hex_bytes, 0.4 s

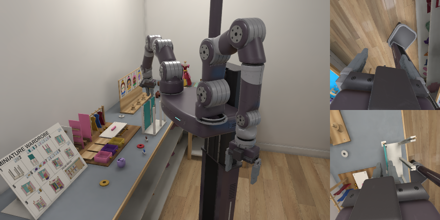R -112 618 1811, 9 96 27, 95 0 -31, 20. L 274 578 791, 0 100 0, -69 0 72, 94. Base. Camera 867, 0 38 93, 100 1 0

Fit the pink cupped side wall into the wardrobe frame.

5DC5FF5B18D4804529B118017FE801800800800000800800800
